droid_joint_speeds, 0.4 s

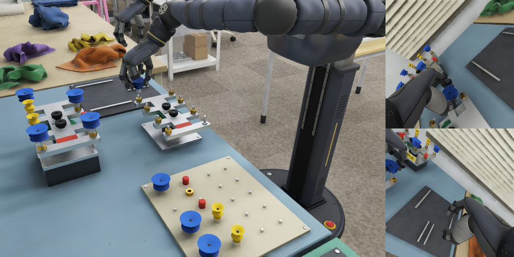R joints 114 74 -112 112 -108 61 -136, 536 -349 183, 0 0 -100, 100 0 0, 37, tips 15 21 124, 24 72 125, 6 73 125, -10 40 66, -21 39 59. L joints 96 1 -102 75 63 -66 73, 612 -106 133, 0 0 -100, -99 17 0, 26, tips 15 -26 124, 23 -67 125, 6 -67 125, -10 -42 56, -22 -41 51. Torso joints 650. Base. Camera 934 791 547, -42 -74 -52, -87 49 1

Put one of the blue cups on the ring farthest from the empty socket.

[0.00, 0.00, 0.00, 0.00, 0.00, 0.00, -0.01, 0.62, 0.000, 0.000, 0.000, 0.000, 0.000, 0.000, 0.000, 0.000, 0.000, 0.000, 0.000, 0.000, 0.000, 0.000, 0.000, -0.02, -0.05, 0.00, -0.04, -0.02, 0.00, 0.02, 0.88, 0.000, 0.000, 0.000, 0.000, 0.000, 0.000, 0.000, 0.000, 0.000, 0.000, 0.000, 0.000, 0.000, 0.000, 0.000, 0.000, 0.000, 0.000, 0.000]
